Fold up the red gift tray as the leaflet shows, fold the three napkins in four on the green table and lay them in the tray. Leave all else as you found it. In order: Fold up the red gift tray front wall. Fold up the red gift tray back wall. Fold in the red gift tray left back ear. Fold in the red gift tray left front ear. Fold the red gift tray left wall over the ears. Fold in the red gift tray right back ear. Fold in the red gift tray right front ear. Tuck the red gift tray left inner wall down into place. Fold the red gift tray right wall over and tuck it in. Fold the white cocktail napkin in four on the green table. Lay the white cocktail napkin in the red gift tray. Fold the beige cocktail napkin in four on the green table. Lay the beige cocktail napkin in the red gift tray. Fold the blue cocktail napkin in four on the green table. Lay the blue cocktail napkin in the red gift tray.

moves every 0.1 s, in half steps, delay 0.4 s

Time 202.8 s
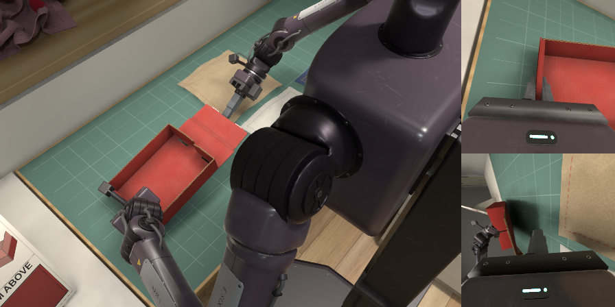C552 R500736464446557439538582543000e588638480 L441742392469577556565474572009e497672285

R491500488
R484502480
R480504473
R476504468
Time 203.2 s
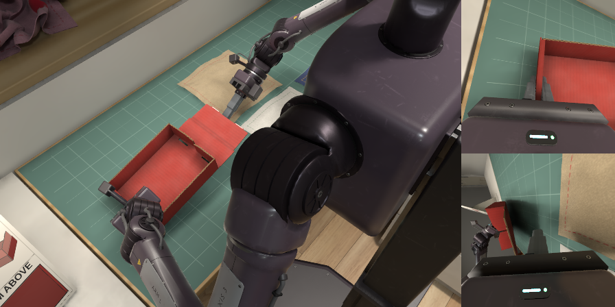C552 R500736465446557439538582543000e588638480 L441742392469577556565474572009e497672286

R476504470
R479502472
R481502477
R484502480
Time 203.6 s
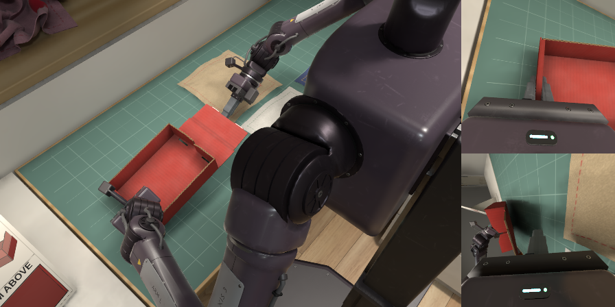C552 R496737460446557439538582543000e585640479 L441742392469577556565474572009e497672286

R488500485 L502498499497500503500
R494500489 L502500499494500507500
R497498492 L503500501494500507500
L504500500492500507500
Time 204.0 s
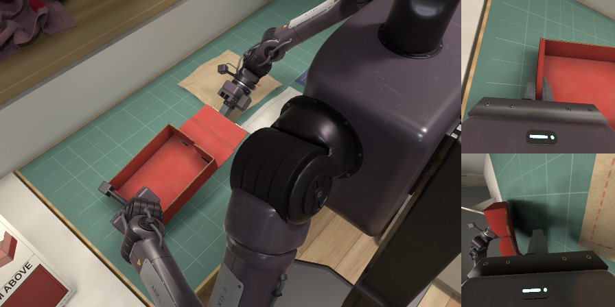C552 R491738454446557439538582543000e582642478 L441742392469577556565474572009e497672286

R499496496502500499500 L504500500490500508500
L502500499490500508500
R501496497504500499500 L502502499491500510500
R501496497503500497500 L502502499491500510500
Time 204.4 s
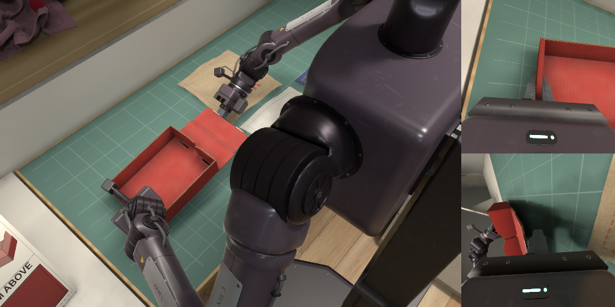C552 R489739452446558439538582543000e582643478 L441743393466578553566479573009e497672286

R501494497503500497500 L502502499491500510500
R500494500503500497500 L502504499491500510500
R500494500505500496500 L502504499489500510500
R499492498505500496500 L502504499491500510500
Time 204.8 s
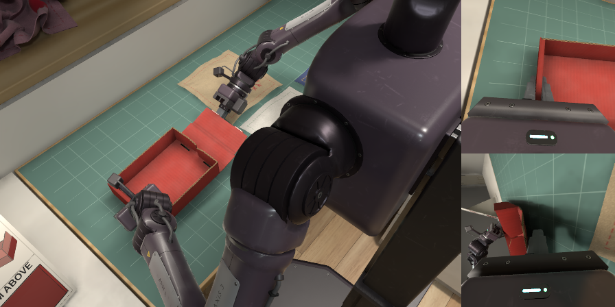C552 R489738452446559440539581544000e582642478 L442743393461579547566488574009e496672287

R501492497505500496500 L502504499493500509500
R502492499505500496500
R500492500505500496500e493482505
R499492498507500495500
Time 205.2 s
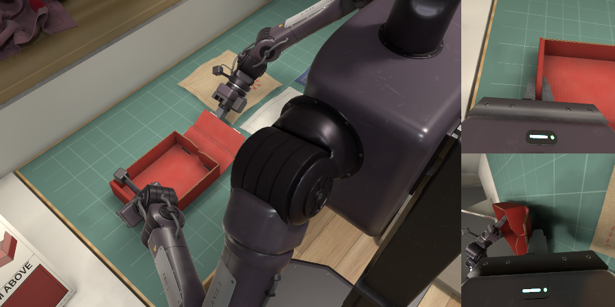C552 R489737452448563442542578547000e581640479 L442743393457580541567498574009e494673289

R499490496507500495500
R498490494506500493510
R497488492508500493506
R495486491510500492508
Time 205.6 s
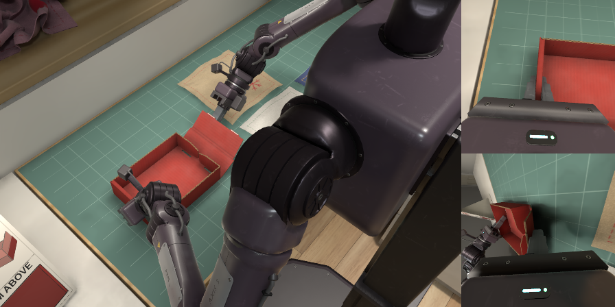C552 R489736452450567444544575550000e581637480 L442743393455580539567502574009e494673289

R492484490510500492500
R491484488509500490512
R491486488511498490500
R491488488510498492507
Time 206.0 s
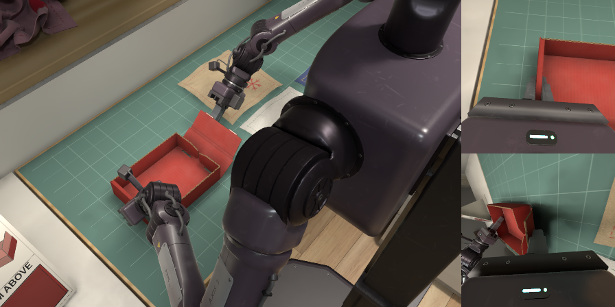C552 R488734451454572449548569554000e579633481 L442743393455580539567502574009e494673289

R493490488508500493500
R493490486508500493508
R490492484509500495500
R491494486507500495504
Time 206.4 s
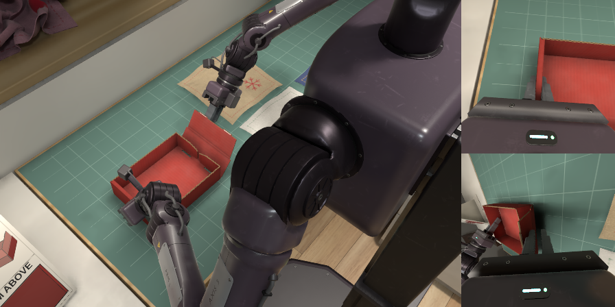C552 R486731449459578454552562559012e576631481 L442743393455580539567502574009e494673289

R493496488503500497500
R497498492501500497500
hold
hold
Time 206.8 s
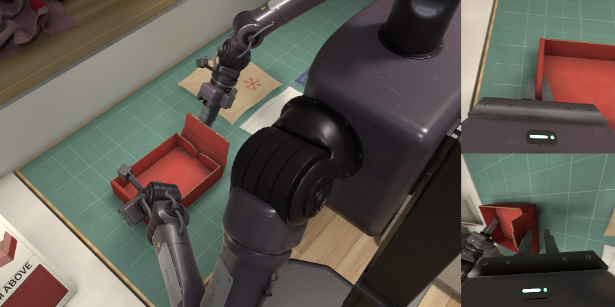C552 R484729446463584460556555563028e571628480 L442743393455580539567501574009e494673289

hold
R498500494500500500503
R495500491502500499507
R494500489
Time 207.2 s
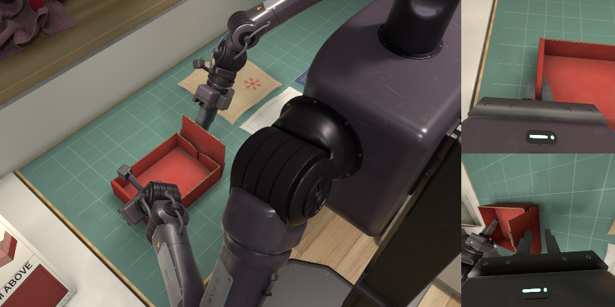C552 R483729445465585461557553563028e570628480 L442743393455580539567501574009e494673289

R491500488502500499511
R491502486
R491502486500500500503
R491502486
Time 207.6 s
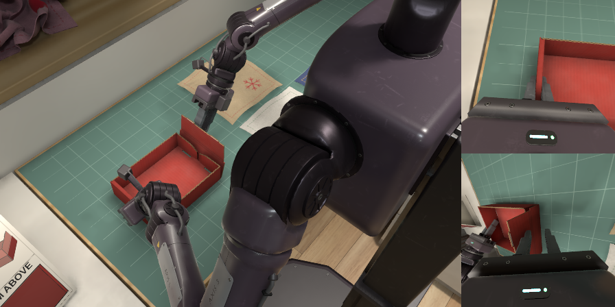C552 R482729444465585461557553563028e570628480 L442743393455581539567502574009e494673289

R490504484500500500503
R490506484498500501500
R489506483 L502502499500500504500
R489506481
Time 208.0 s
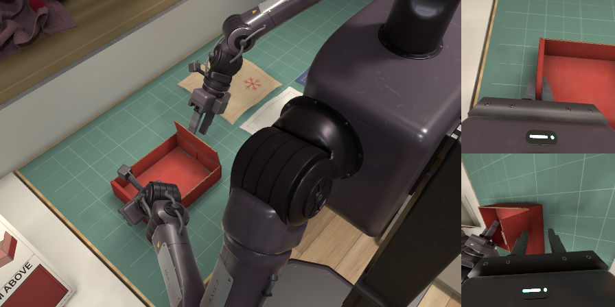C552 R480730442465585462557552564041e567629479 L442743393455581539567502574009e494673289

R488506479501500502500
R488504479503502503500
R488504479506502504500
R489506483508502504500
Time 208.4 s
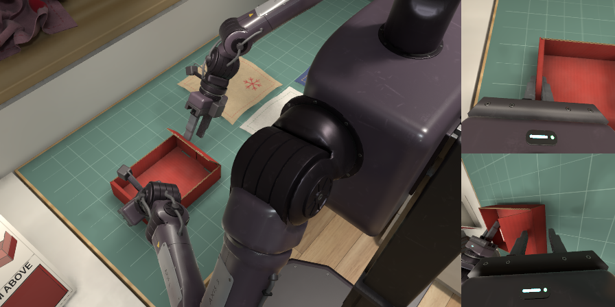C552 R478731440465585461557552563043e565630478 L442743393455581539567502574009e494673289

R493506488510504503497
R495506491510506503500
R497508492510504503496
R499508496511504502500
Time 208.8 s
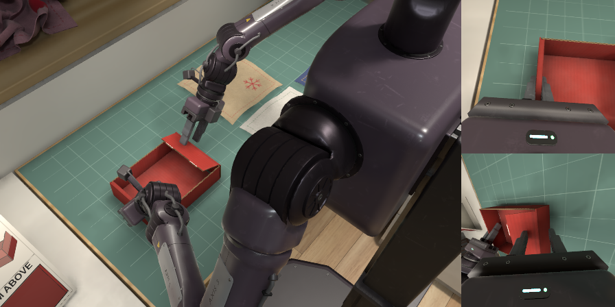C552 R475732437463586464557552564044e563632477 L442743393455581538567502575009e494673289

R501508497513506502500
R504508499515506501500
R504508499515504499500
R504508501516504498500
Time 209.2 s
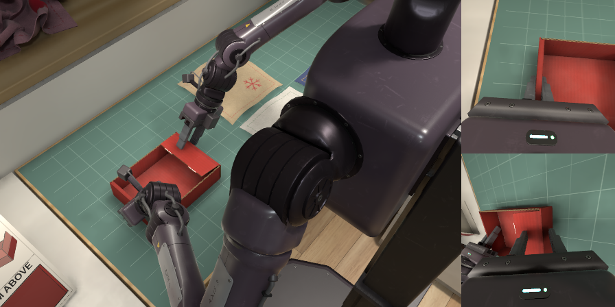C552 R474733435460587471558548565044e562632476 L442743393455581538567502574009e494673289

R504506501517506500500
R504504501515504501497
R505504502511502500500
R505504502506502500500
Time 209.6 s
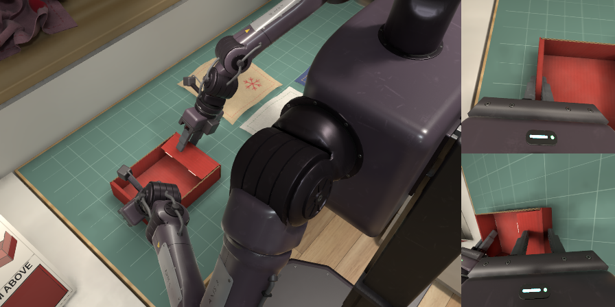C552 R474734435458589484561541568040e560633475 L442743393455581538567502574009e494673289

hold
R505502502
hold
hold
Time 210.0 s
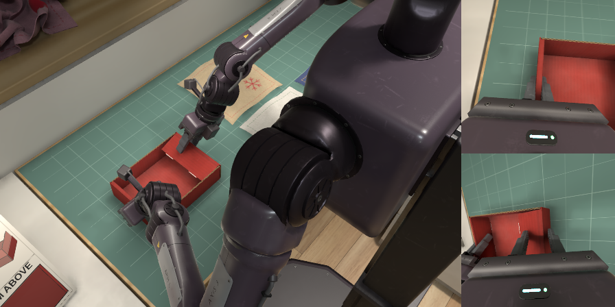C552 R474735435457590493562535570040e558633474 L442743393455581538567502574009e494673289

hold
R504502501502500499500
R504504501504502501500
R504506501507502502500
R505506502511502502500
R505508502514504503497
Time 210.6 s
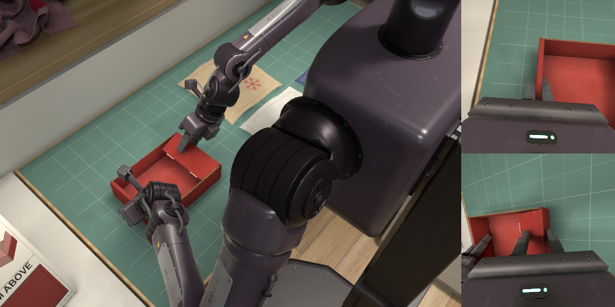C552 R474735435457590494563534570038e558633474 L442743393455581538567502574009e494673289

R505508502514504503500
R505508502513504501500
R505510502515504501500
R505512502515502501500
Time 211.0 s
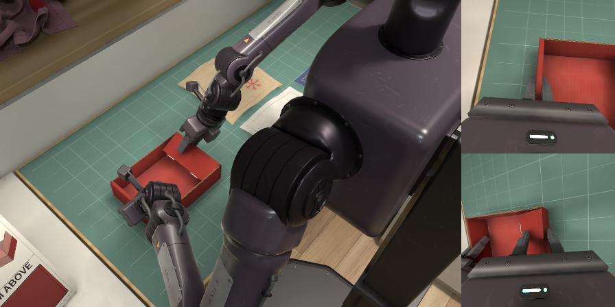C552 R474735435455589501563531571037e558633474 L442743393455581538567502574009e494673289

R506512504515502501496e483502489
R506510504515502501494
R506510504515502501500
R506510504515502501493
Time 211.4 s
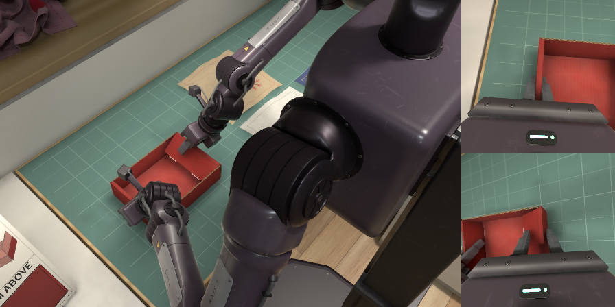C552 R474736435453587513565524572035e555635471 L442743393455581538567502574009e494673289

R507512506515502501500
R504510505515502501496
R506512504515502499500
R506512504512500498495
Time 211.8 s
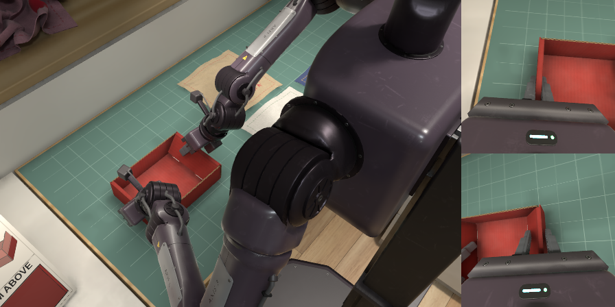C552 R475738436452585522566518573026e552635469 L442743393455581538567502574009e494673289

R506510504510500498497
R507512506509500497490
R509514507509500495490
R510516509509500495500
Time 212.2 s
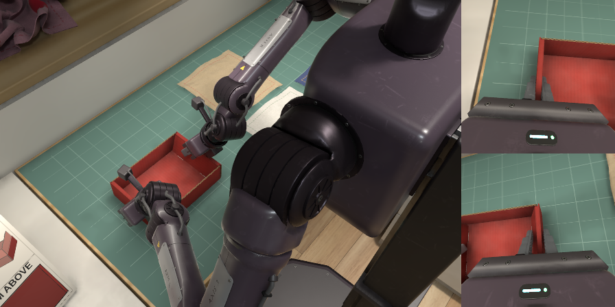C552 R475739436452581533566509574021e549638466 L442743393455581538567502574009e494673289

R510518511507500495500
R503500501498500501500 L503498501500500500500
hold
hold
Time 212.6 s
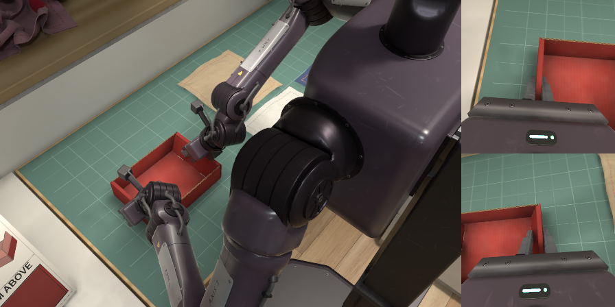C552 R475739436452580537566505575021e548639464 L442743393455581538567502574009e494673290

hold
hold
hold
hold
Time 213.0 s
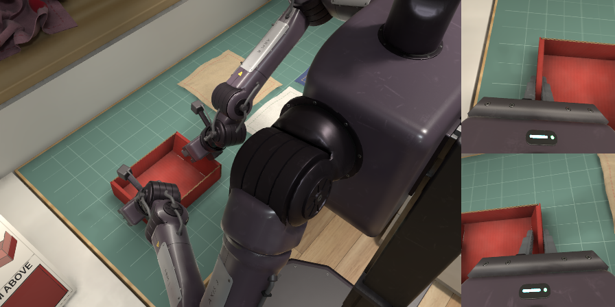C552 R475739436452580537566506575020e548639464 L442743393456581538567501574009e494673289

hold
R503498501498500501500
R503498501495500504500
R504498500493500505500
R504498500493500505500
R504498501496500506500
R503498501496500506500
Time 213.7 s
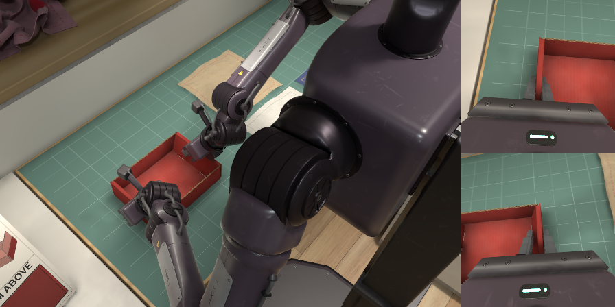C552 R475739436452580536566507575019e548639464 L442743393456581538567501574009e494673289

R503498501493500505500
R503498501495500504500
R503498501497500503490
hold
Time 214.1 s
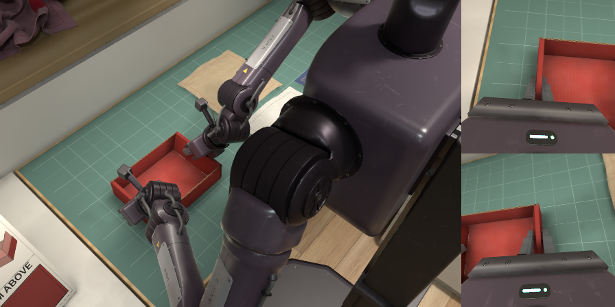C552 R475739436448579532566513574017e550637467 L442743393456581538567502574009e494673289

hold
hold
hold
hold
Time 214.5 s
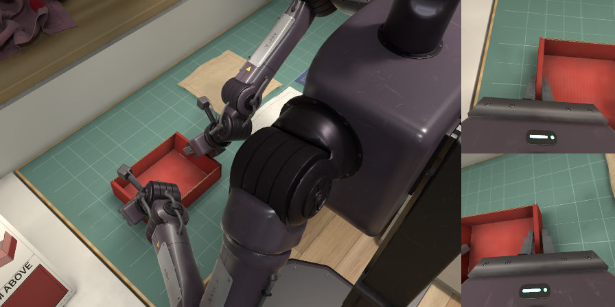C552 R476739437447579530566516574016e550636468 L442743393456581538567501574009e494673289

hold
hold
R504498499502500499500
R504498500503500497500
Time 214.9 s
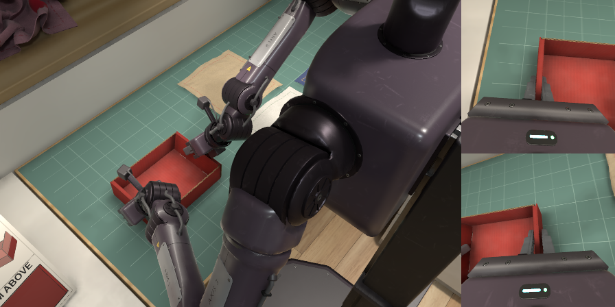C552 R476739437446579530566516574015e551636468 L442743393456581538567501574009e494673289

R504498500507500495500
R503498501508500493500
R503500501508500493500
R503500503508500493500
R505500502508500493500 L500498500499500503500
R505500502508500493500
